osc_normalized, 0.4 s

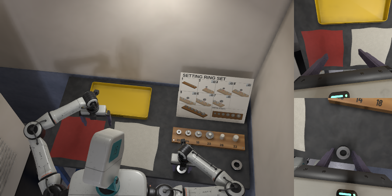R 293 -348 15, 0 0 -100, -11 -99 0, 72. L 497 127 170, 0 0 -100, 0 -100 0, 128. Base. Camera -332 -199 1739, 54 3 -84, 3 -100 -2

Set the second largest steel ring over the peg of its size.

[-0.002, -0.005, 0.000, -0.006, 0.004, 0.001, 0.50, 0.000, 0.000, 0.000, 0.000, 0.000, 0.000, -1.00, 0.000, 0.000, 0.000]
